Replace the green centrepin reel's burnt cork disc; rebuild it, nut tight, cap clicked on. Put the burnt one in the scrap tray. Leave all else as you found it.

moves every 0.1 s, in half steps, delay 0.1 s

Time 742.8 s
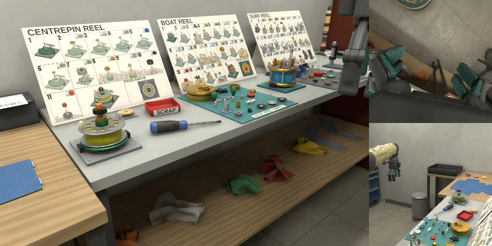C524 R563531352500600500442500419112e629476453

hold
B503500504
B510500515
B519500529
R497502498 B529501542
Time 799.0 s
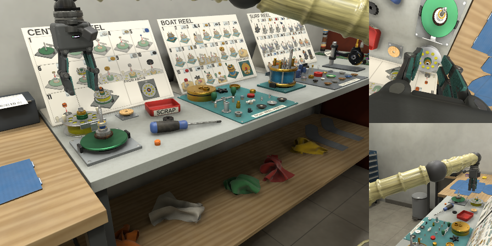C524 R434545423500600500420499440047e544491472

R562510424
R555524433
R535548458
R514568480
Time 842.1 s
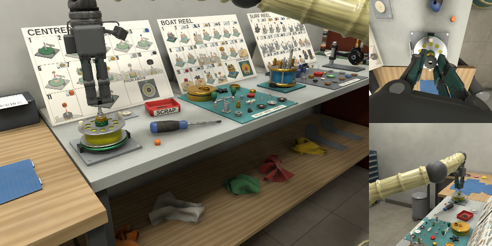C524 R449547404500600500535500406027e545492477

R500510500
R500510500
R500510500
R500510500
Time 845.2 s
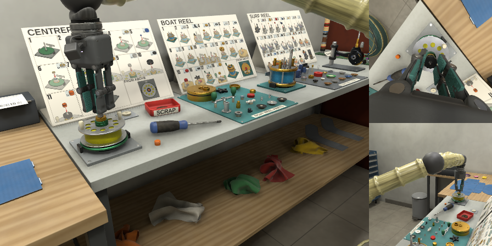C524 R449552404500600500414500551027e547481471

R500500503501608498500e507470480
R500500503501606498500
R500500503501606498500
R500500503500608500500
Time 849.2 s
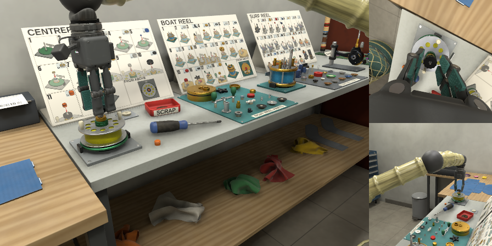C524 R448552404500600500424500566039e547480471

R500502500500398500500
R500500500500398500500
R500500500501400498500
R500500497501400498500
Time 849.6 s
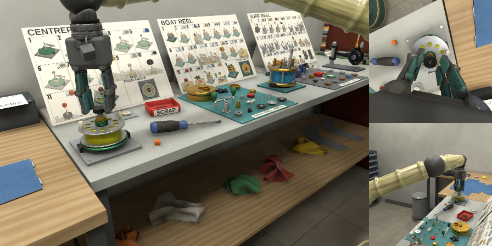C524 R448553404500600500400500493039e546486474

R500500497500400500500
R500500500498400499500
R502500501500398500500
R501500498500398500500
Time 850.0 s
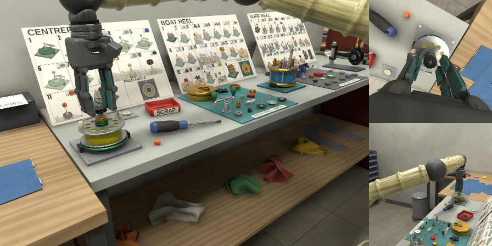C524 R448553404500600500433500426039e545491475

R501500498500400500500
R498500499500400500500
R500500500500400500500
R501500498500430500500
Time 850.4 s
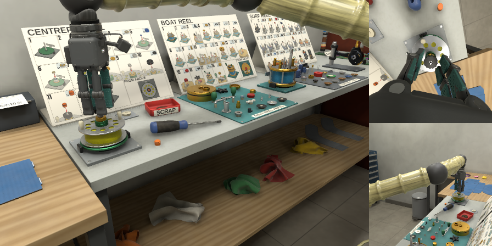C524 R448553404500600500504500400039e544495477

R501500498500472500500
hold
hold
R500500500500500500461
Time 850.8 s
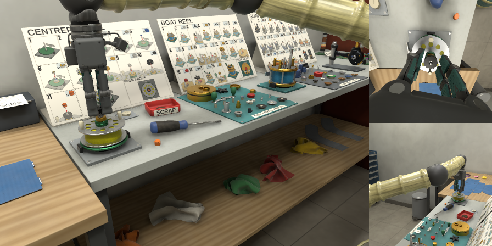C524 R448553404500600500536500407039e544496477

hold
hold
hold
R500498500500514500500
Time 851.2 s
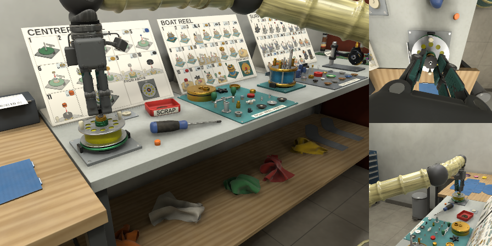C524 R448553404500600500536500407027e544496477

R500498500500552500500
R500498500500586500500
R500498500500598500500
R500498500500600500500e503476492
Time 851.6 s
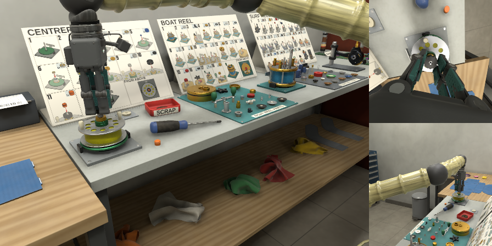C524 R448553404500600500500500400027e544495477

R500498500500602500500
R498498499502602501500
R498498499500600500500
R498498499500600500500
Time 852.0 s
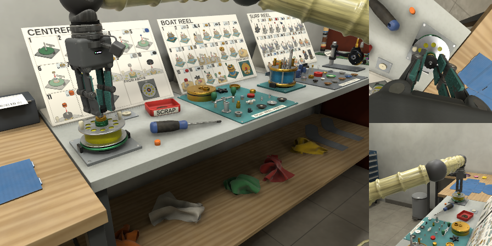C524 R448553404500600500430500428027e545490475

R498498499500602500500
R498498499500602500500
R498498499500600500500
R498498499500600500500
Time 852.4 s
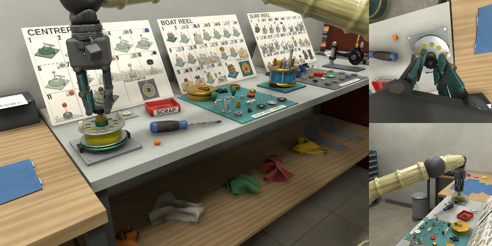C524 R449553404500600500400500498027e546485474

R498498499501604498500
R497498498501606498500
R497498498500604500500
R497498498502606501500e507468480
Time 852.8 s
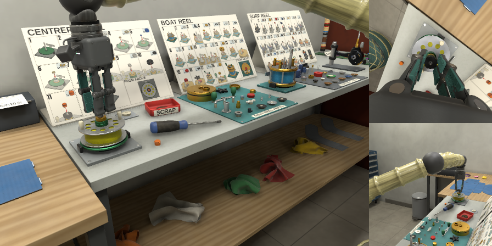C524 R449553404501600500428501569027e547481471

R496498499502606501500
R496498499502606501500
R496498499502606501500
R496498499502606501500
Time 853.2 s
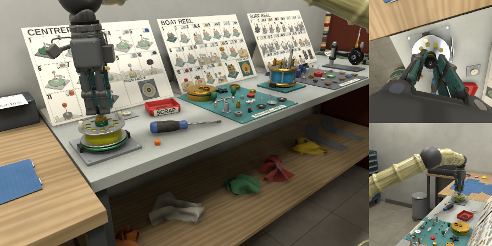C524 R449553404501600500501500600027e548475467

R496498499502606501500
R496498499502606501500e512462467
R496498499503606502500
R496498499503606502500
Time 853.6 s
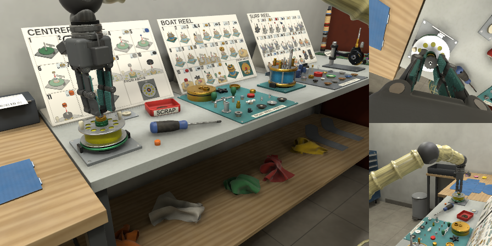C524 R449553404501600499573500568027e550468462

R497498500502606501500
R497498500502606501500
R497498500502578501500
R497498500502534501500
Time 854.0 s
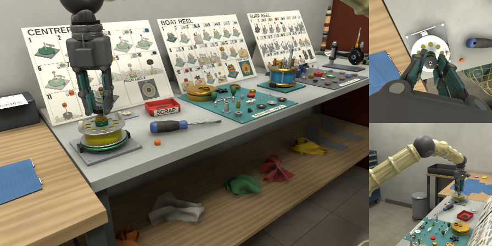C524 R449553404500600499600500494027e552461455

hold
hold
R500500500500500500500
hold
hold
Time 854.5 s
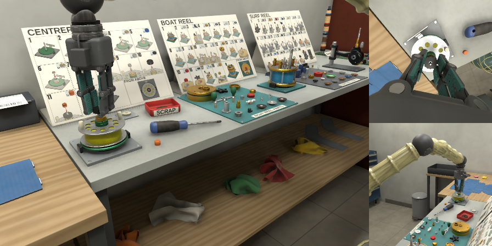C524 R449553404500600499598500478027e553460453

hold
R500500500500500500512
hold
hold
hold
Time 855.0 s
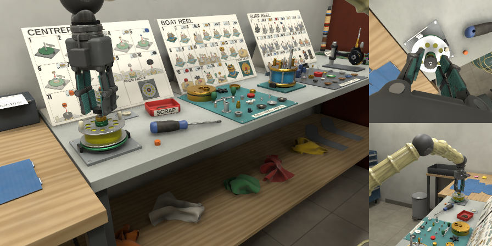C524 R449553404500600499598500478039e553460453

R501500498500494500500
R498498499502458501500
R497498500502416501500
R499498502500398500500
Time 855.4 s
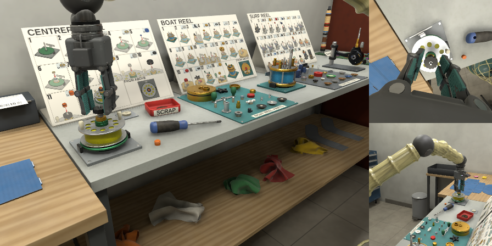C524 R448553404499600500600501500039e552461454

R500500500500394500500
R501500498500394500500
R501500498500394500500
R500500500500394500500
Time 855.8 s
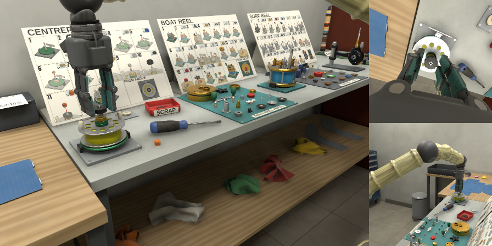C524 R448553404500600500568500573039e550468462

R500500500500394500500
R501500498500394500500e493524517
R501498498500396500500
R501498498500394500500
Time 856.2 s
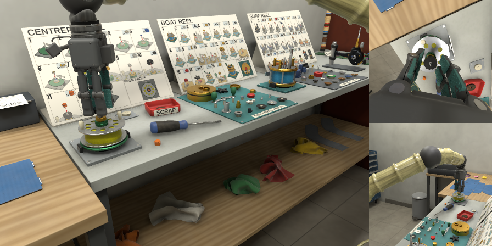C524 R448553404500600500494500600039e549474467

R500502500500394500500
R500502500501394498500
R500500500500396500500
R500498500500396500500
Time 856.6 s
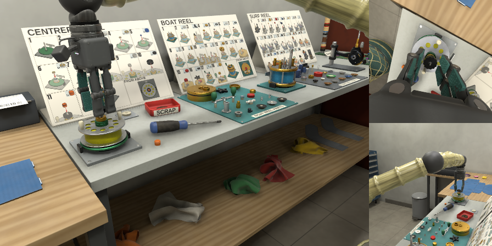C524 R448553404500600500423500564039e547480471

R503500500500398500500
R501500498500400500500
R501500498500400500500
R500500500500400500500
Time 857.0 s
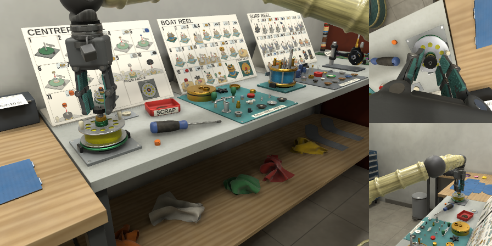C524 R449553404500600500400500492039e546486474

R500500500500400500500
R501500498501400498500
R500500500500398500500
R501500498500398500500
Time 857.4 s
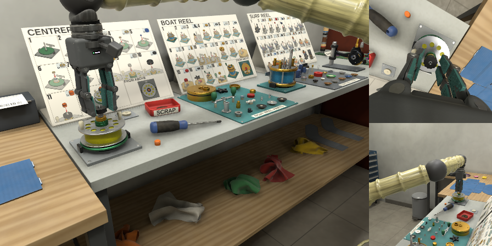C524 R449553404500600500434500424039e545490475

R500500500500400500500
R500498497500400500500
R501500498500400500500
R502500501500416500500
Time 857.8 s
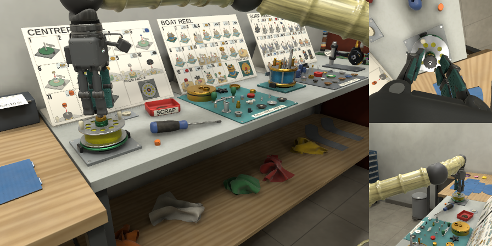C524 R449553404500600500506500400039e544494477

R500500500500454500500
hold
hold
hold
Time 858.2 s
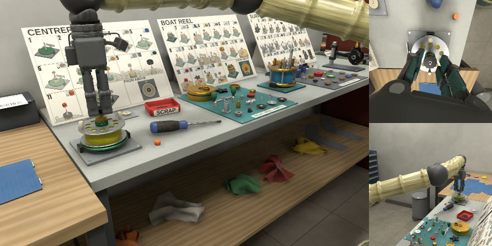C524 R449553404500600500535500406039e544496477

R500500500500500500461
hold
hold
hold
R501500498500516500500
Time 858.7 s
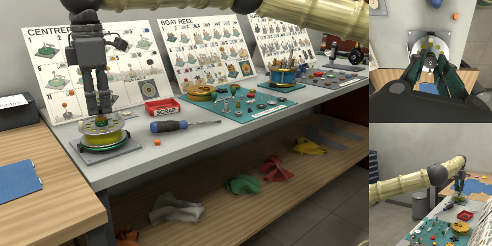C524 R449553404500600500535500406027e544496477

R501500498500556500500
R501500498500588500500
R501500498500598500500
R501500498500600500500
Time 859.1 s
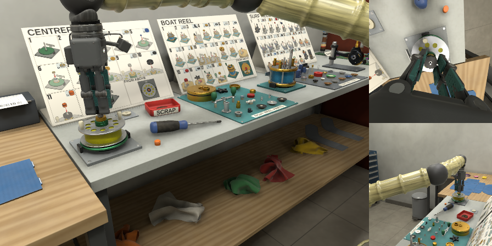C524 R449553404500600500498500400027e544494477

R501500498500602500500
R501500498500602500500
R501500498500600500500
R501500498500600500500
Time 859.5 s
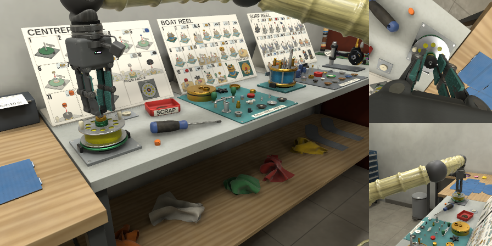C524 R449553404500600500428500430027e545490476

R501500498500600500500
R500500497500602500500e505474486
R500500497500602500500
R500498497500600500500
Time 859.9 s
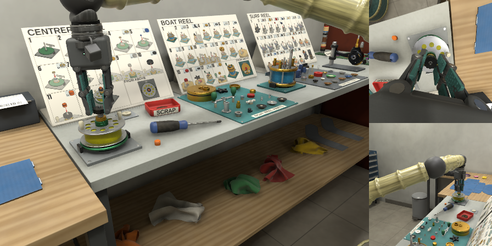C524 R449553404500600500400500500027e546486473

R500498497500602500500
R500498497500604500500
R500498497500606500500
R500498497500606500500
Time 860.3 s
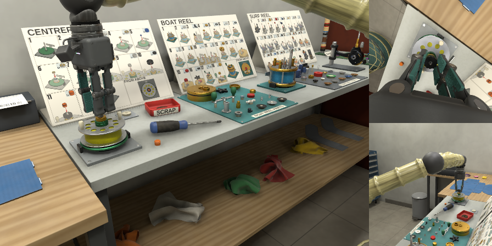C524 R449553404500600500429500571027e547481471

R498498499500608500500
R498498499500606500500
R498498499500606500500
R498498499500606500500e509466474
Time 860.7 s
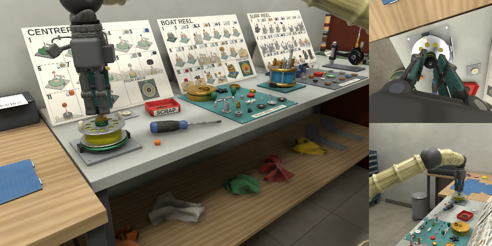C524 R449553404500600500503500600027e548475468

R498498499500606500500
R498498499500606500500
R498498499500606500500
R498498499502608501500
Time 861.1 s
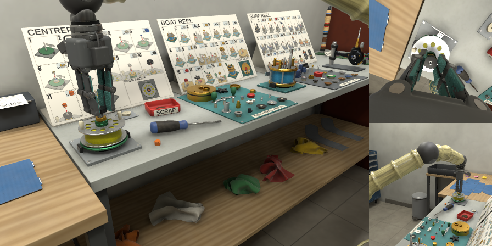C524 R449553404500600499574500567027e550468462

R498498499502606501500
R498498499500604500500
R498498499502574501500
R498498499502530501500
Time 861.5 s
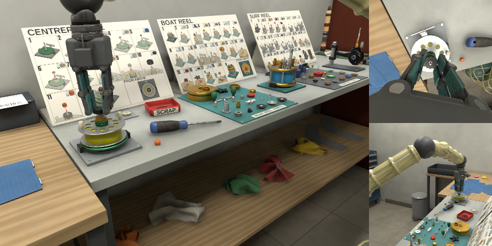C524 R449553404500600499600500492027e552462456

R498498499500506500500
hold
R500500500500500500500
hold
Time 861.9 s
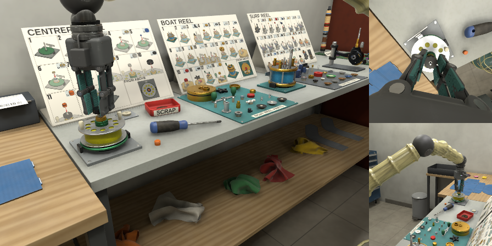C524 R449553404500600500597500478027e552461454

hold
hold
hold
R500500500500500500512
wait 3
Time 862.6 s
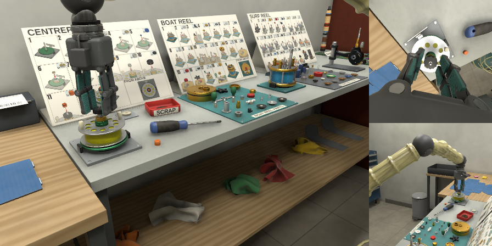C524 R449553404499600500597501477039e553460454

R500498497500474500500e493516517
R500498497500430500500
R499500502501402498500
R500500500500394500500
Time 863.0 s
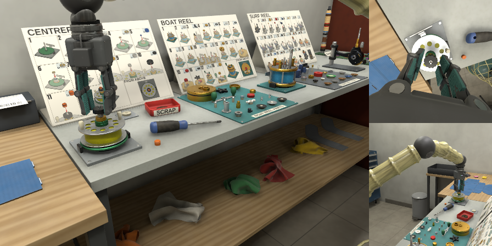C524 R448553404499600500600501502039e551464458

R501500498500394500500
R502500501500394500500
R500500500500396500500
R500500500500396500500
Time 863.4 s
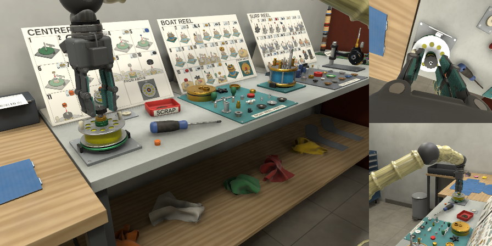C524 R448553404500600500567500574039e549471464

R501498498500394500500
R500500500498394499500
R500500500498394499500
R500500500500394500500
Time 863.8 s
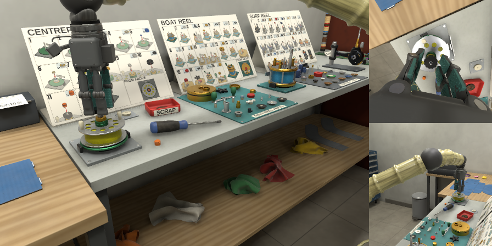C524 R448553404500600500492500600039e548477469

R501500498500394500500
R501500498500394500500
R500502500500396500500
R500500500500398500500
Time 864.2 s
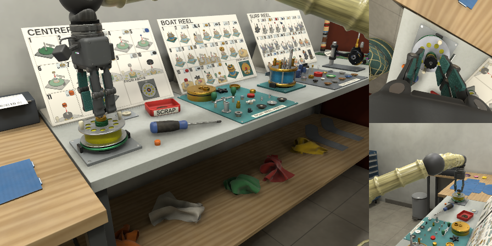C524 R449553404500600500422500563039e546483472

R501500498500400500500
R500500500500400500500
R500500500500400500500
R501500498500400500500
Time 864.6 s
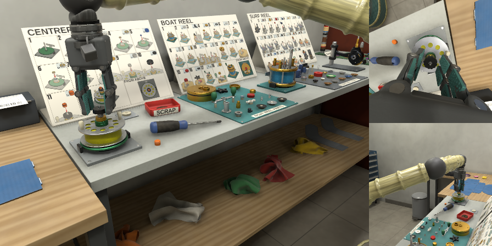C524 R449553404500600500401500490039e545488475

R501498498500400500500
R501498498500398500500
R500500500500398500500
R500500500500400500500
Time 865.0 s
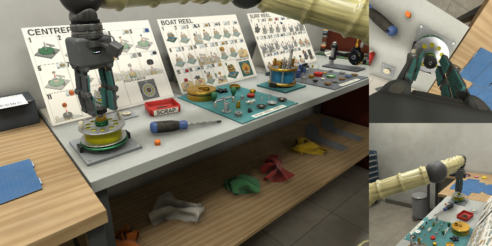C524 R449553404500600500436500423039e545493476

R500500500500400500500
R500500500500400500500
R500500500500404500500
R500500500500438500500e497520505
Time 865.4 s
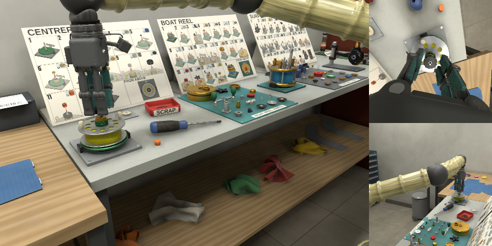C524 R449553404500600500508500400039e544496477

R501500498500478500500
hold
hold
hold
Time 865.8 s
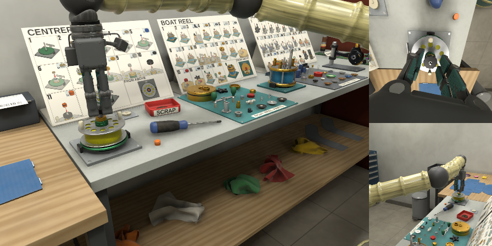C524 R449553404500600500535500406039e543499478

hold
R500500500500500500461
hold
hold
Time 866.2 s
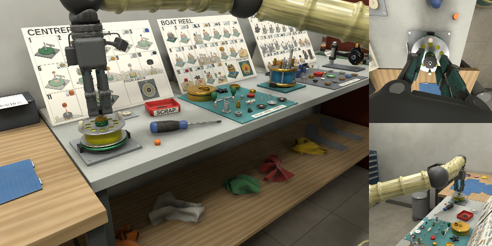C524 R449553404500600500535500406031e543499478

hold
R501500498500520500500
R501500498500560500500
R501500498500590500500
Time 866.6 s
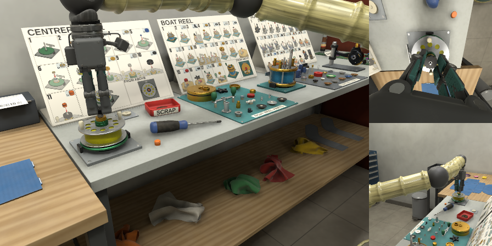C524 R449553404500600500523500403027e543499478

R501500498500598500500
R501500498500600500500
R501500498500602500500
R501498498501600498500
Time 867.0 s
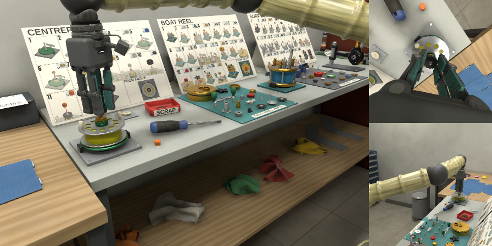C524 R449553404500600500450500414027e544495477

R501498498501600498500
R501498498500600500500
R501498498500600500500
R501498498501602498500
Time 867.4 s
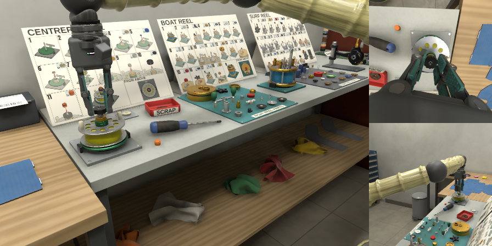C524 R449553404500600500404500473027e545491476

R501498498501602498500
R501498498501600498500
R501498498500600500500
R501498498500602500500
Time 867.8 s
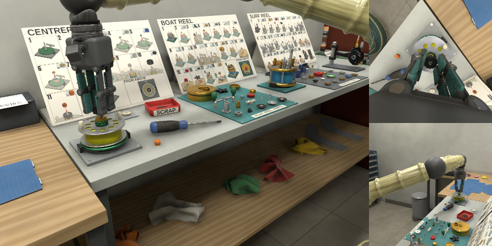C524 R449553404500600500412500548027e546487474

R501498498501602498500
R501498498501600498500
R501498498500602500500
R501498498500604500500
